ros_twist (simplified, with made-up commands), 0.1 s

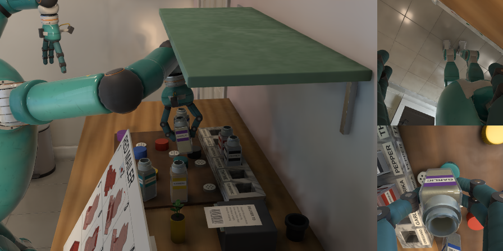R 464 -383 115, 6 -14 -99, -78 61 -13, 35, tips 0 -26 145, 12 26 146, -12 26 146. L 321 196 219, 0 0 -100, 0 -100 0, 126, tips 0 75 145, 12 -74 147, -12 -74 147. Base. Camera -189 -1272 617, 55 73 -40, 80 -60 0

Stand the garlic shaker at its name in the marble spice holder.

right_twist: {linear: {x: 0.000, y: 0.000, z: 0.000}, angular: {x: 0.00, y: 0.00, z: 0.00}}
right_gripper: {position: 0.021}
right_thumb: {thumb_x: 0.000, thumb_y: 0.000, thumb_z: 0.000}
right_index: {index_x: 0.000, index_y: 0.000, index_z: 0.000}
right_middle: {middle_x: 0.000, middle_y: 0.000, middle_z: 0.000}
left_twist: {linear: {x: 0.000, y: 0.000, z: 0.000}, angular: {x: 0.00, y: 0.00, z: 0.00}}
left_gripper: {position: 0.126}
left_thumb: {thumb_x: 0.000, thumb_y: 0.000, thumb_z: 0.000}
left_index: {index_x: 0.000, index_y: 0.000, index_z: 0.000}
left_middle: {middle_x: 0.000, middle_y: 0.000, middle_z: 0.000}
cmd_vel: {linear: {x: 0.045, y: -0.009}, angular: {z: 0.00}}
